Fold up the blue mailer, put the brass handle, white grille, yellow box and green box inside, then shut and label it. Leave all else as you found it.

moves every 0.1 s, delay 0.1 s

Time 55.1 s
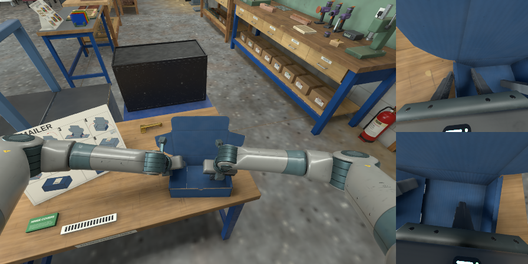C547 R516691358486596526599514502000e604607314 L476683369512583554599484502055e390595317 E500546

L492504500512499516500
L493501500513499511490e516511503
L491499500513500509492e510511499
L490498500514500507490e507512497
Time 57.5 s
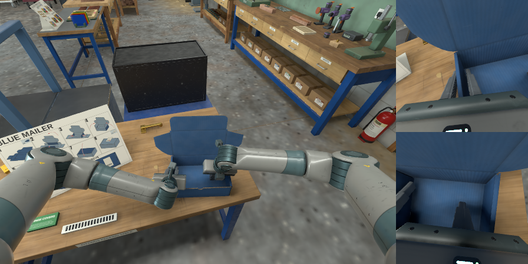C546 R516691359486596526599514502000e604608315 L471688369495562578600508499026e399607317 E500546

L499502504
L499492504508498502507
L499483504e505501502
L499478504
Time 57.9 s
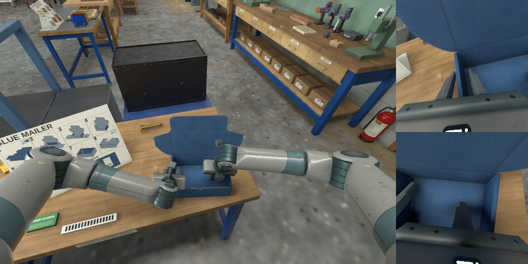C547 R516691358486596526599514502000e604607315 L470686369494561579600509500040e399606316 E500546

L500480502
hold
hold
hold
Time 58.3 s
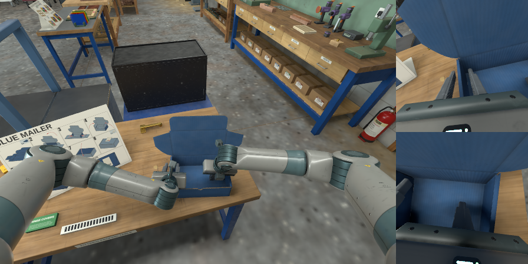C547 R516691357486596526599514502000e604607314 L470681369493558581599510501040e399605316 E500546

hold
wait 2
L498501498500498500482
L497502497500497500477
L497504497
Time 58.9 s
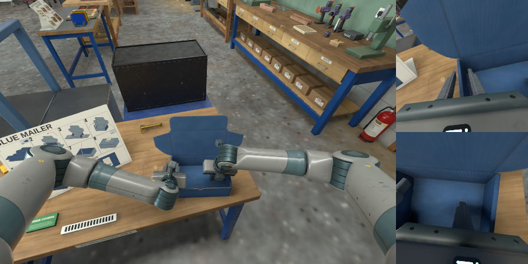C547 R516691357486596526599514502000e604607314 L470681369492557581599510502018e399606316 E500546

L497505498500499500495
L497506498
L497507499499499501496
L497509499
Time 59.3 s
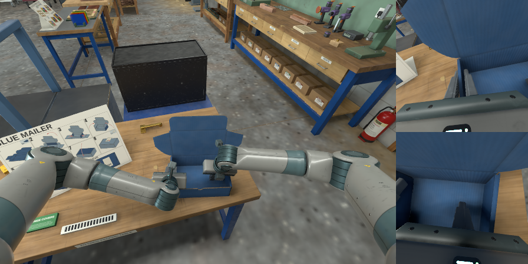C547 R516691358486596526599514502000e604607314 L470682369492557582600509503014e399606316 E500546

L497511499499499502500
L497513498
L497514498
L497514498
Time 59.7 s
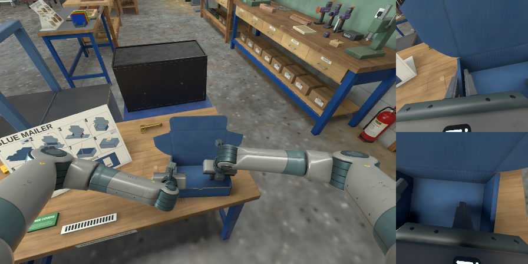C547 R516691358486595526599514502000e604607315 L470683369493557582600508503014e399607316 E500546

L498512499
L498515499
L498518499e508506500
L498519499
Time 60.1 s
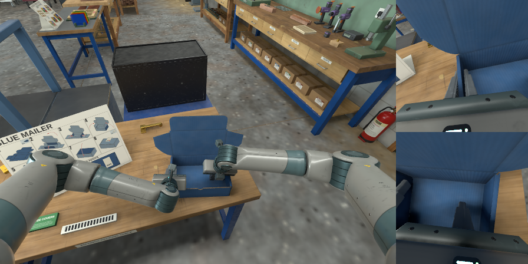C547 R516691358486596526599514502000e604607315 L470685369493557582600509503014e400608315 E500546

L498518499500499502512
L498516500
L498515501
hold
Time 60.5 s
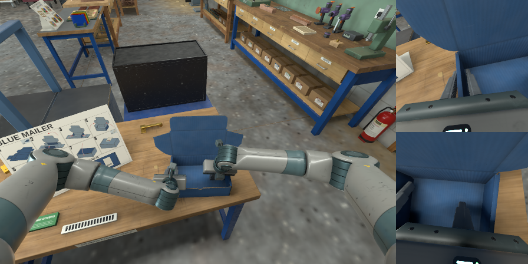C546 R516691358486595526599514502000e604608315 L470688368493562578600509503026e400607316 E500546

L498509503507499502507
L497501503
L498491504508499502507
L498482503
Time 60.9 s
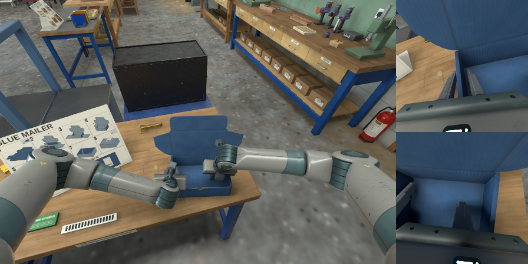C546 R516691358486595526599514502000e604608315 L470688368493563577600509502033e400607316 E500546

L498476503e500495503
L499479501
hold
hold
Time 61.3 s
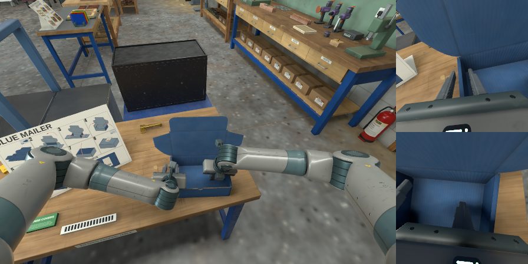C547 R516691357486596526599514502000e604607314 L469682368491558581599510503040e399605316 E500546

hold
hold
hold
R501483500500500500510 L499481492490499496500
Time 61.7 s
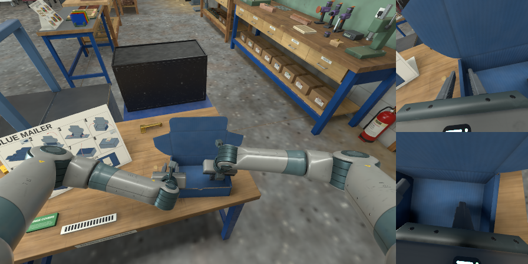C547 R516691357486596526599514502000e604607314 L469681368491558581599510504040e399606316 E500546

R501461501500499500515 L498462483481499493503e474462507
R501440502 L493448477475502492500e462445507
R502432501500498500506 L486448472474507495504e455439502
R510436500 L471458470477516500500e444437490
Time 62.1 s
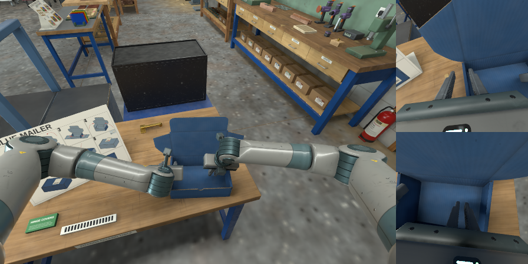C547 R516677358485596526599514503021e607600316 L467669362496575566600504501047e389592317 E500546

R520445500499498501500 L457469469480523505504e436438478
R536459498497498503500 L445480469483528508500e434441467
R550471497496498505503 L438488469485529509504e436447458
R560480496495498507500 L436493469487527509500e440452453
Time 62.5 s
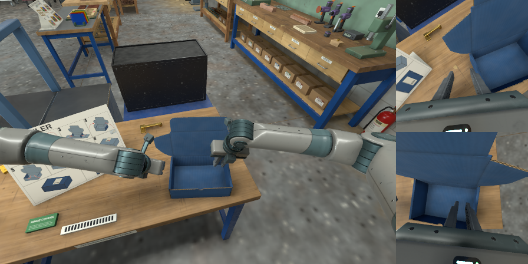C547 R524662358483596524599516504024e614592316 L454661354505585552597508477055e374577312 E500546

R565484495494498508500 L435497469488526508504e446458449
R566485494494498509500 L434499469489524507500e453462448
R566486494493498510505 L433502470489522507500
R565487494492498511500 L433503470490521507500
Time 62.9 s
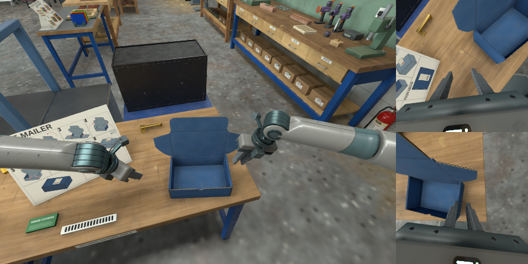C547 R547657357473595516596526505029e637584301 L430661344510593536583512446059e352561291 E500546

R565488493491498512503 L433504471491520507505e466487443
R565488493491497513500 L433505471491519506500e471493444
R566488493491497514503 L432506470491518506503e475497445
R566487493492497513500 L432506470492518506500
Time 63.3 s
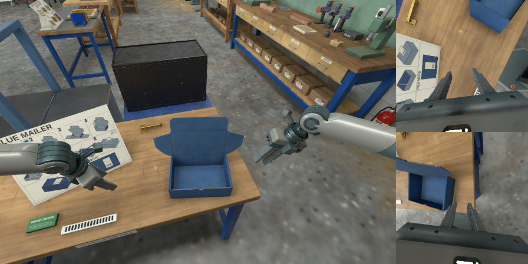C547 R568653355460592506592540505035e650578287 L408662335510596524569511428067e342557273 E500546

R562486495492497512500 L433506470492518506500
R545489496495498509500 L433505470493517506500
R525494497497499505500 L433506469493516506505
R509497498 L432506469493516506500
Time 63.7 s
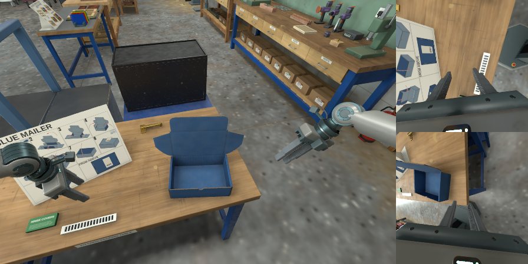C547 R584650354450587498586550504035e654576279 L387664326508599515553508416072e336557256 E500546

L432506469493516505500
L432505469493515505500
L432505468493515505504
L433504468494514505500
